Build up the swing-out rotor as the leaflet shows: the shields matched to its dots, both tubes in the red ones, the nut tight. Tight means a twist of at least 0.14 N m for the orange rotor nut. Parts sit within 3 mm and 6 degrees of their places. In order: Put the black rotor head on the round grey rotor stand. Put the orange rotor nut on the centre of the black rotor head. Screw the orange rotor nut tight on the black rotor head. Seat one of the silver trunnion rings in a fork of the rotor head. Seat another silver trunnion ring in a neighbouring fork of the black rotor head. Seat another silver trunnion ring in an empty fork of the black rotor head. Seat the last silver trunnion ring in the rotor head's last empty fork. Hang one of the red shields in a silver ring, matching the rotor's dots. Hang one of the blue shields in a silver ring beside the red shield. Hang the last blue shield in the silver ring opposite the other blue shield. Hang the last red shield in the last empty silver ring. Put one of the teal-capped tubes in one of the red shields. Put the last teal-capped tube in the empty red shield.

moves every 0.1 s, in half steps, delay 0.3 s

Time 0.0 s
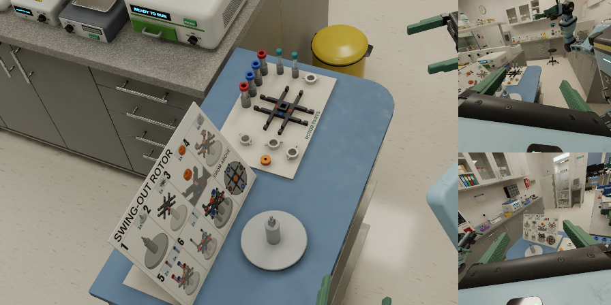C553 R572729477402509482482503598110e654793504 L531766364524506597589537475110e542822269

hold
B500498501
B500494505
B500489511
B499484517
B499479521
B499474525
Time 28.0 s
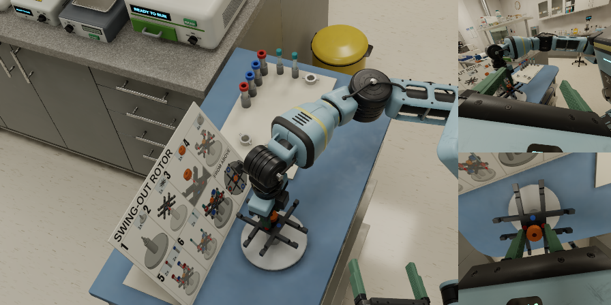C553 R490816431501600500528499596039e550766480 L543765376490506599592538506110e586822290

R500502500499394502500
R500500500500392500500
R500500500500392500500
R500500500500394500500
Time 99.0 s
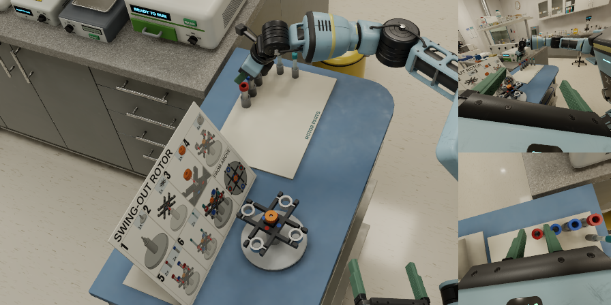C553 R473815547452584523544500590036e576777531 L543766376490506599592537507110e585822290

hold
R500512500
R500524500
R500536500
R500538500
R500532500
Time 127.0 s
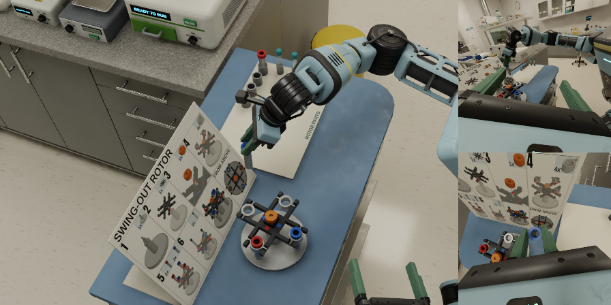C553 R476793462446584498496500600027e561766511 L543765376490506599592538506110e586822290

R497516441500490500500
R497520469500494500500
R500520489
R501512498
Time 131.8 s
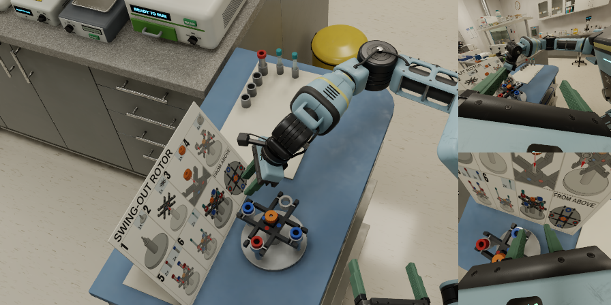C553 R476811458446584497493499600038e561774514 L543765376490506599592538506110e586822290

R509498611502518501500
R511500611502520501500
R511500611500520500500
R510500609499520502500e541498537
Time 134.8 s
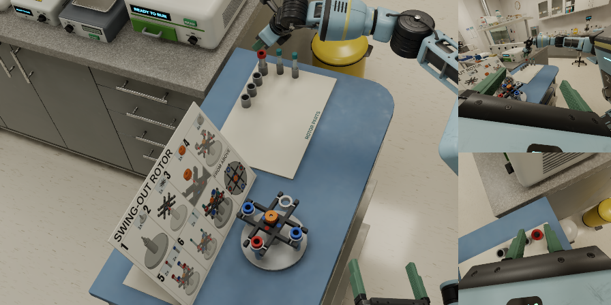C553 R487816579454581536561500579038e587779539 L543765376490506599592538507110e586822290

R500522500
hold
R500502500
R498500499500498500483
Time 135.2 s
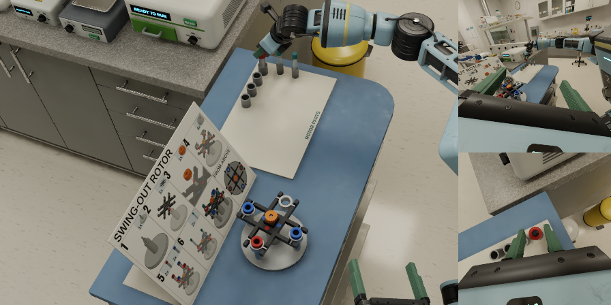C553 R487824579454581536561500579038e587782539 L543766376490506599592537507110e586822290

hold
hold
hold
hold
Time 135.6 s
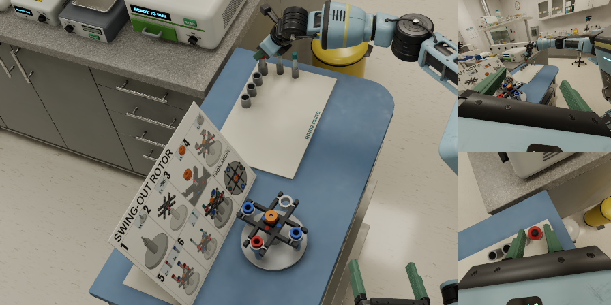C553 R487825579454581535560500580027e587782539 L543766376490506599592537507110e586822290

R500500500500502500493
R500500500500500500504
hold
hold
hold
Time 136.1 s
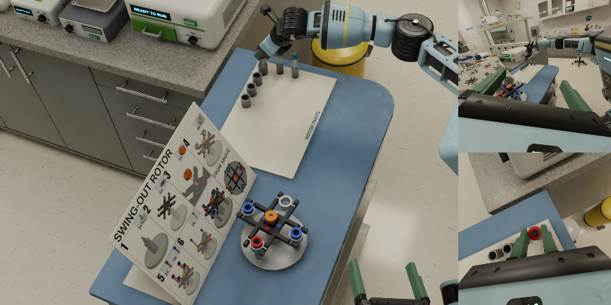C553 R487825579454581536561500579026e587782539 L543766376490506599592537507110e586822290

hold
R502484501
R502462501
R501432498
R501412492
R503412469500496500500
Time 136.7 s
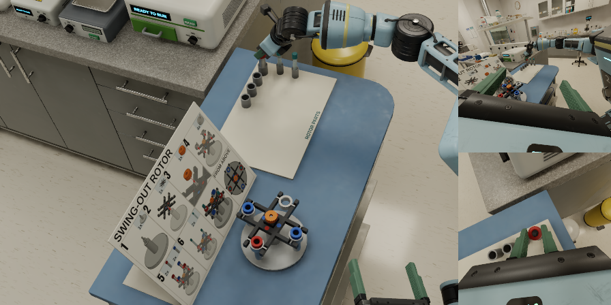C553 R487823579454581535560500580026e588781540 L543766376490506599592537507110e586822290

R504424439500490500500e514472508
R506452417500484500500e523480513
R508478400500482500500
R507490391500480500500
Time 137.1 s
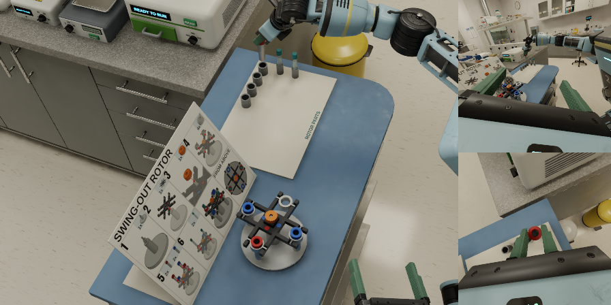C553 R488805574453581534559500581026e589774540 L543766376490506599592538507110e586822290

R508494390500480500500
R508494390498480499500
R508494390498480499500
R508494390500480500500
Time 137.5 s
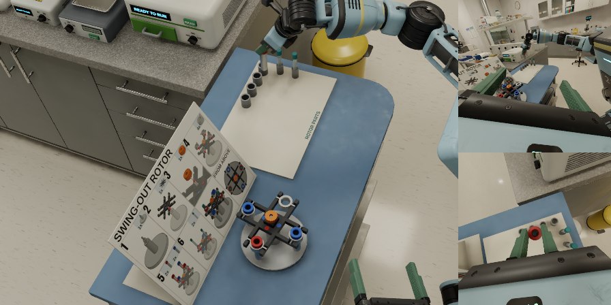C553 R489800552448581528547500588026e593774542 L543765376490506599592538506110e586822290

R508494390500480500500
R508494390498480499500e486490492
R508494390498480499500
R508492390500480500500
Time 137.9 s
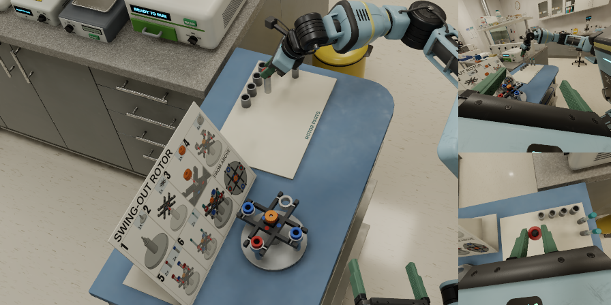C553 R491798531445581521535500594026e593774542 L543766376490506599592537506110e586822290

R507492391500480500500
R508494390500480500500
R510492390500480500500e465486474
R510492390500480500500e464484471
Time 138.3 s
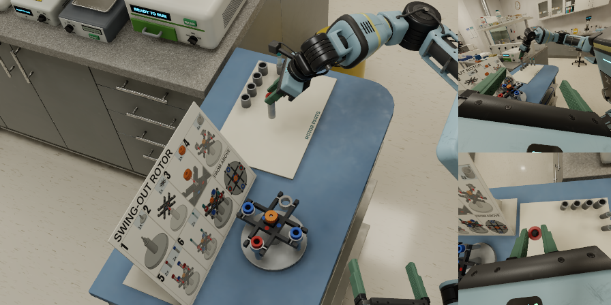C553 R493797504442581511519500598026e587772538 L543765376490506599592538506110e585822290

R509492392500480500500e460484465
R510496390501480498500e457490462
R509490392500480500500e456488458
R509492392500480500500e456488453
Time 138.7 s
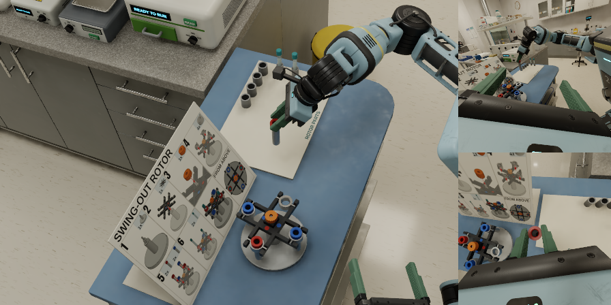C553 R495795480441581503504500600026e578769532 L543766376490506599592538506110e586822290

R509494398498482499500e458488452
R509504416498486499500e466494459
R506516438500488500500e477502472
R502518467e487506484
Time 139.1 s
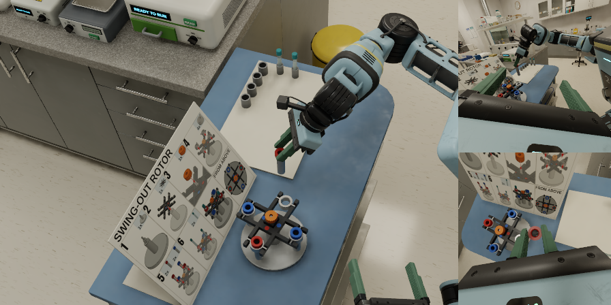C553 R497794459442581495491499600026e571767525 L543766376490506599592537506110e586822290

R501520487e495508496
Re501502503
hold
hold
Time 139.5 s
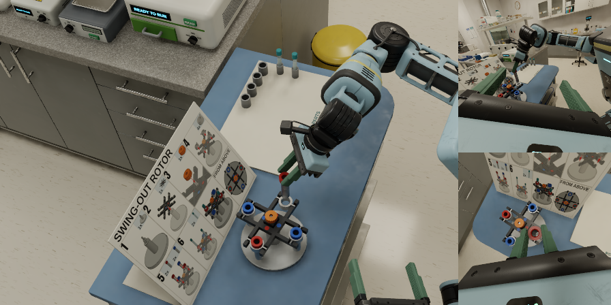C553 R498796445442581490482500598026e565767518 L543765376490506599592538506110e586822290

R500502500
hold
hold
hold
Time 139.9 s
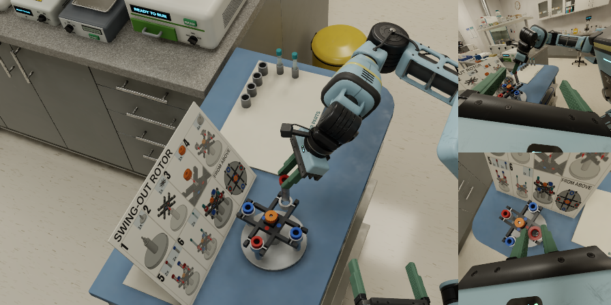C553 R499797445442581490482500598026e565767518 L543765376490506599592537506110e586822290

R500502500
R499504502
R497508501501498498500
R497510501
R498510499501500498500
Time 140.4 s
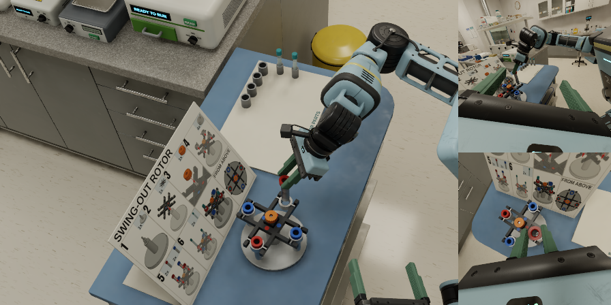C553 R499798445443581490482500598026e565767518 L543766376490506599592537507110e586822290

R500508500
R500508500
R500510500
R500510500
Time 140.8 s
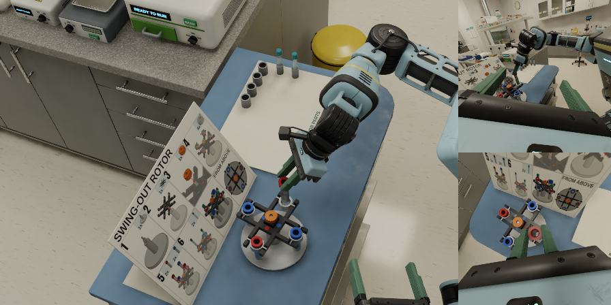C553 R498800445444582490482500598026e565768518 L543766376490506599592537507110e586822290

R500508500
R500508500
R500510500
hold
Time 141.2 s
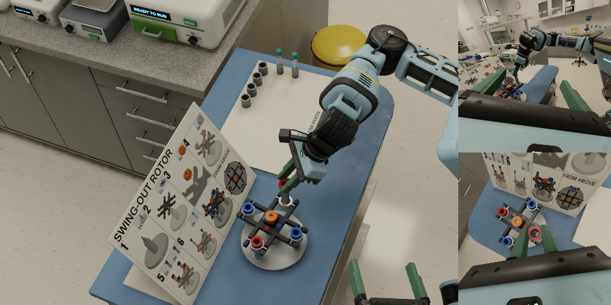C553 R498802445444582490482500598026e565769518 L543766376490506599592537507110e586822290

R500502500
hold
hold
R502514501
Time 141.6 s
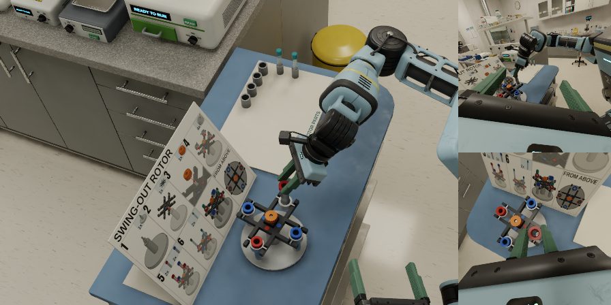C553 R498804445444582490482500598026e565770518 L543766376490506599592537507110e586822290

R502530501
R500546500
R500552500
R500550500
R501540498
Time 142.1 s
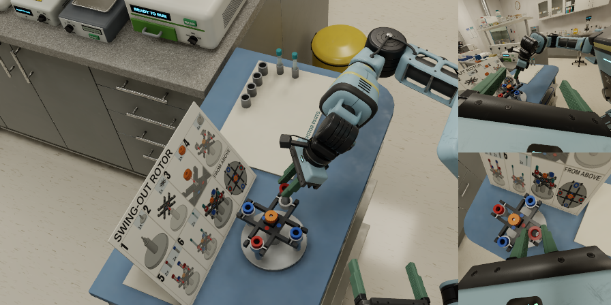C553 R498810445444582490482500598026e565773519 L543766376490506599592537507110e586822290

R501526498500502500500
R500516500
R500508500
hold
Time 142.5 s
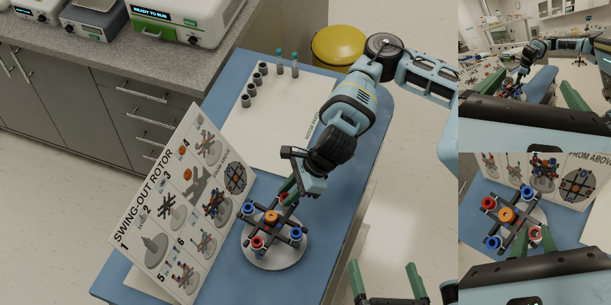C553 R498818445444582490482500598026e565777519 L543766376490506599592537506110e586822290

hold
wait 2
R502504501501500498512
hold
hold
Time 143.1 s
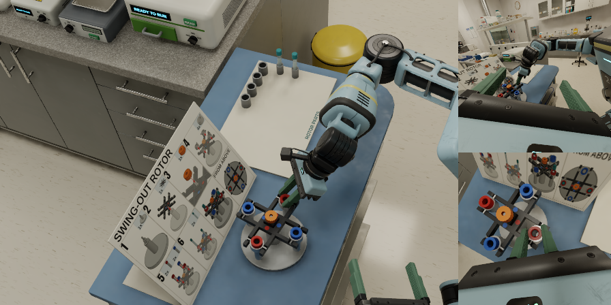C553 R498819445443582490483500598026e565778519 L543766376490506599592537507110e586822290

hold
R499490502
R499476502
R501460520500504500494e512476513
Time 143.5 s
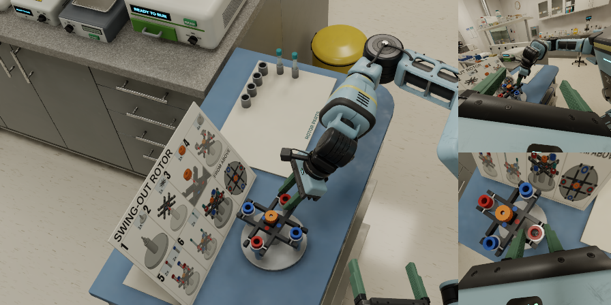C553 R499820445444582491483500599038e565778519 L543766376490506599592537507110e586822290

R505448549500510500500
R508458580498518499500
R511484600499522497500
R512502609499524497500
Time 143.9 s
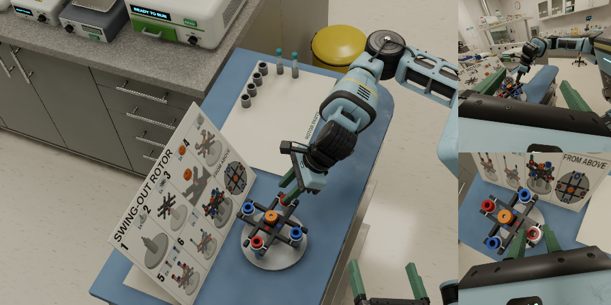C553 R499812450444582493486499599032e567774521 L543765376490506599592538507110e586822290

R511508611499524497500e557506552
R511508611499524497500e556504545
R512506609500524496500e553506540
R512506609500524496500e551508534
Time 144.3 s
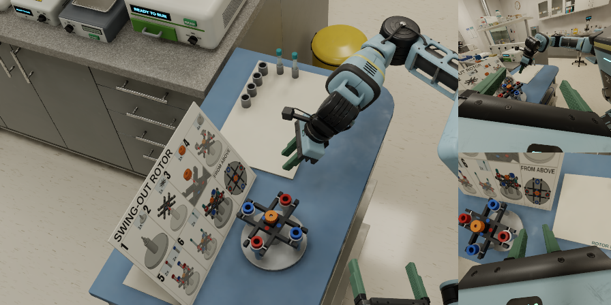C553 R501810473445583501504501600032e579774533 L543766376490506599592537507110e586822290

R511506611501526498500e554508533
R511508611501526498500e549504527
R514508610499524497500
R512506609499524497500
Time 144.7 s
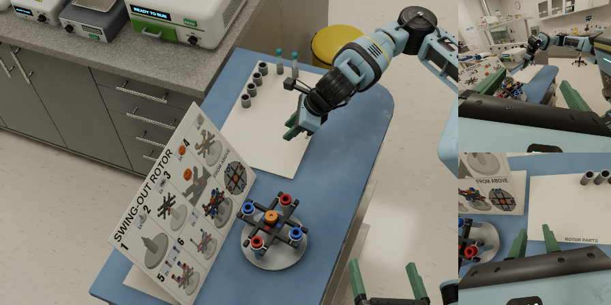C553 R504812497448584511522501597032e591776541 L543766376490506599592537507110e586822290

R512506609499524497500
R514506610499524497500
R514508610499524497500
R511506611501526498500
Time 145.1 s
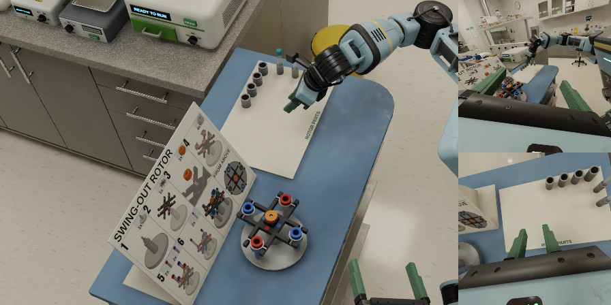C553 R506813522452586520540501592032e601778546 L543766376490506599592537507110e586822290

R512506609501526498500
R513506608500524496500
R513506606499524497500
R512506597501522498500
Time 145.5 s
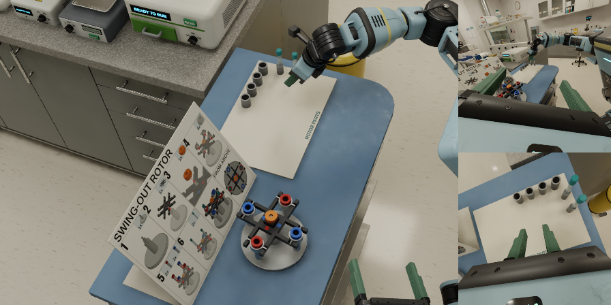C553 R509814543457586527555501584032e605779548 L543766376490506599592537507110e586822290

R512506582501518498500
R506504558500514500500
R503502537500508500500
R501500520501504498500
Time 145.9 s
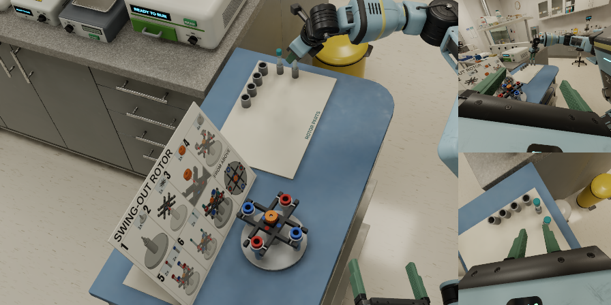C553 R512816565465588533568500573032e608779549 L543766376490506599592537507110e586822290

R502500507
hold
hold
hold
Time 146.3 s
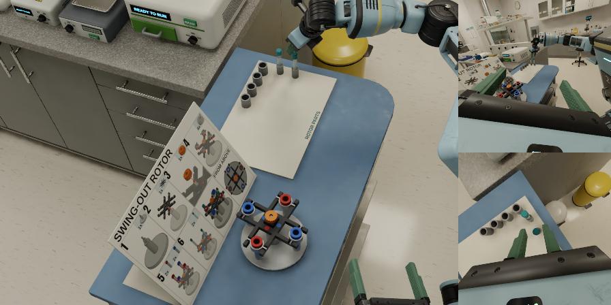C553 R512816573467588535572499569032e607779548 L543766376490506599592537507110e586822290

hold
R500510500
R500524500
R500536500499500502500
R500538500
R500530500
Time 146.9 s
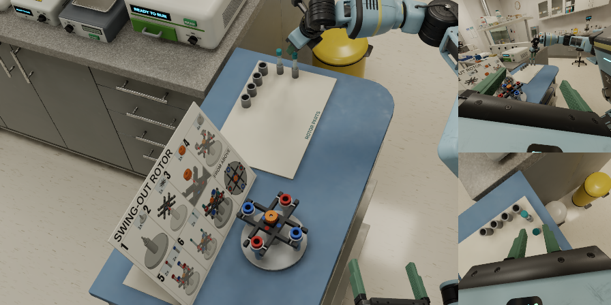C553 R512817573467588535572499569032e607779548 L543766376490506599592537507110e586822290

R500520500
R500510500
hold
hold
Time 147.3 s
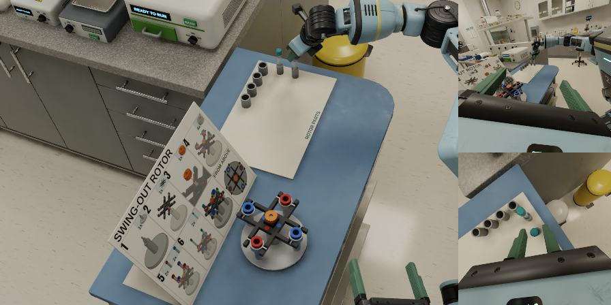C553 R512825573466588535572500569032e608781549 L543766376490506599592537507110e586822290

R500500500500500500479
hold
hold
hold
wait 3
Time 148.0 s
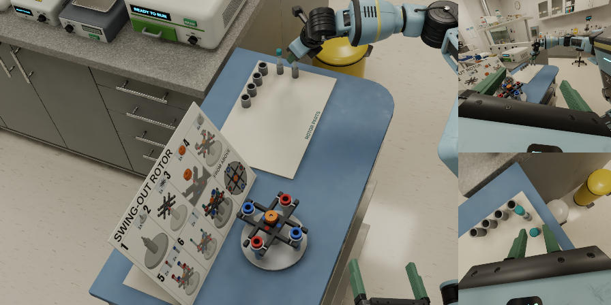C553 R512826573466588535572500569030e608781549 L543766376490506599592537507110e586822290

hold
R500500500500500500494
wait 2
R500482500e497492501
R500462500e500486500
R501434498
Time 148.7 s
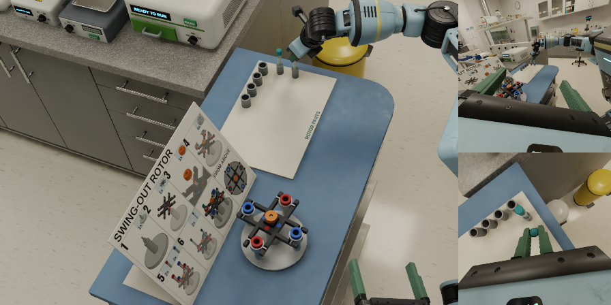C553 R512826573466588535572500569016e608781549 L543766376490506599592537507110e586822290

R499414491
R492412469500494500500
R488422442500488500500
R483450416501482498500
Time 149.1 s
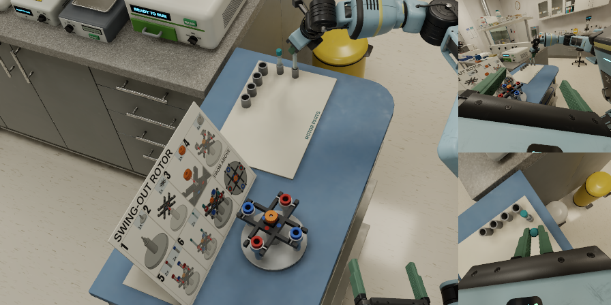C553 R512815572466588534572500569016e608779549 L543765376490506599592538506110e586822290

R476474399500480500500
R474488394500478500500
R477490393500478500500e474490490
R477492393500478500500e470484489
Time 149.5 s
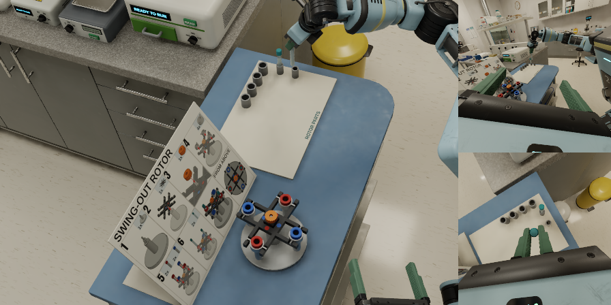C553 R509801558463588531564500576016e604776547 L543766376490506599592538506110e586822290

R477490393500476500500
R477490393498476499500
R477490391498478499500
R477492393500478500500
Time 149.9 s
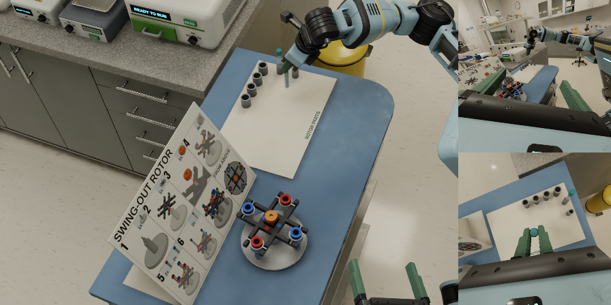C553 R503799532458587524549500587016e596773544 L543766376490506599593537506110e586822290

R477488393500478500500
R477490393500478500500
R477490393500476500500e455484466
R477490393499476502500e455480461
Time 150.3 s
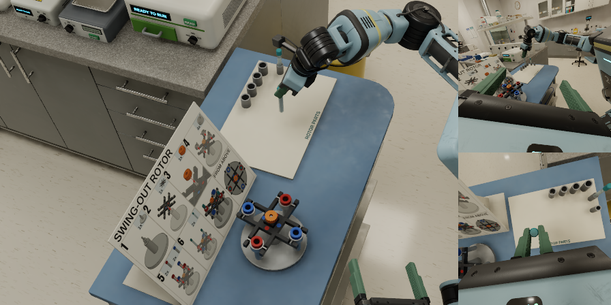C553 R499797511455588517535500594016e589772540 L543766376490506599592537506110e586822290

R479488393499478502500
R479490393500478500500
R477490393500478500500
R477490393498478499500
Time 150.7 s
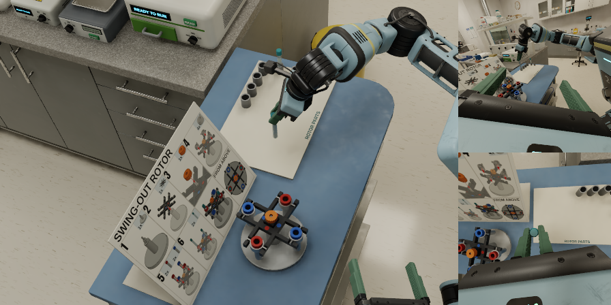C553 R494794484452587508517500599016e575768529 L543766376490506599592537506110e586822290

R479488393498478499500
R479488392500476500500
R477490391499476502500e460486431
R477490393499478502500e462484426
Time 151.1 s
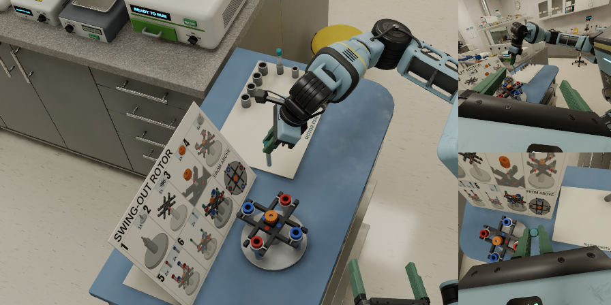C553 R489792463452588500502501600016e567766520 L543766376490506599592537507110e586822290

R479488393499478502500e465486423
R480490394500478500500
R481490399500478500500
R483502416499482502500
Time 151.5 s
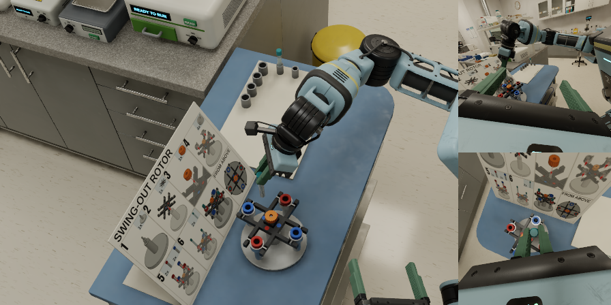C553 R484790436453588491482500598016e556763500 L543766376490506599593537506110e586822290

R487514437499488502500
R493520467500494500500
R498520489500496500500
hold
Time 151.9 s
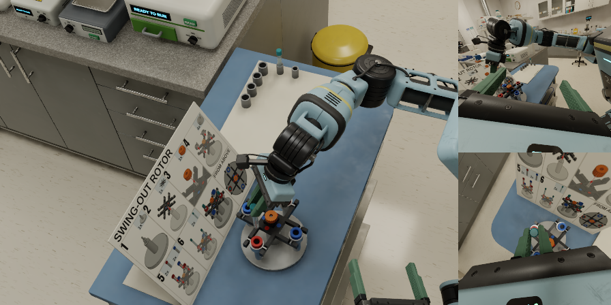C553 R481789419454588485470501595016e552762487 L543766376490506599592537507110e586822290

R500504500
hold
hold
hold
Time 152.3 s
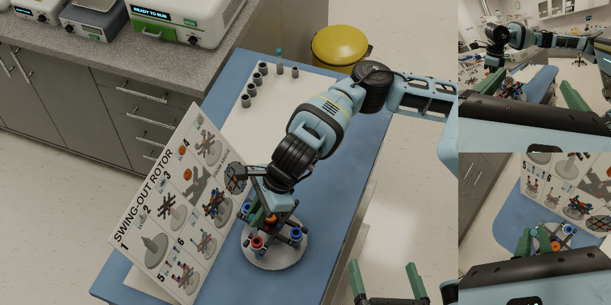C553 R480793416454588484468501595016e551764484 L543766376490506599592537507110e586822290

R501512503500502500500
R501522503
R499530502
R499532502
R500540500
R500544500
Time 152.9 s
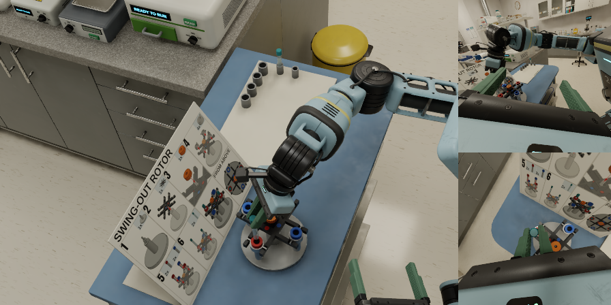C553 R480795416454588484469501595016e551765485 L543766376490506599592537507110e586822290

R500546500
R500546500
R500544500
R499540502
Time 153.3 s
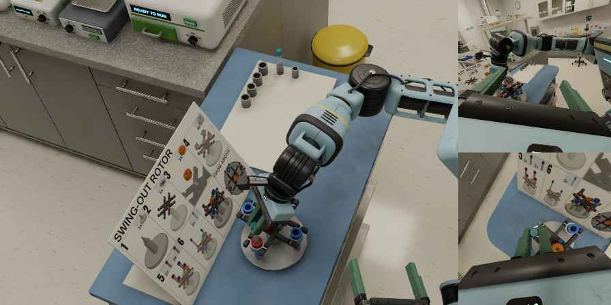C553 R480805417454588485469500595016e550771487 L543766376490506599592537507110e586822290

R498528499
R500518500
R500508500
hold
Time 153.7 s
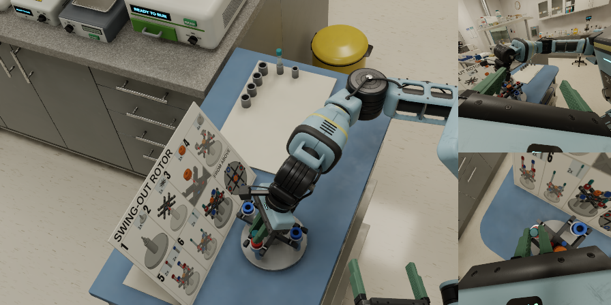C553 R480813417454588484469501595016e550774488 L543766376490506599592537507110e586822290

hold
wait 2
R500500500500500500516
hold
hold
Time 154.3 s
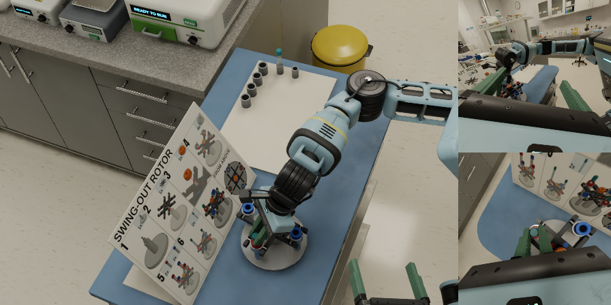C553 R480815417454588484469501595016e550775488 L543766376490506599592537507110e586822290

hold
hold
hold
hold
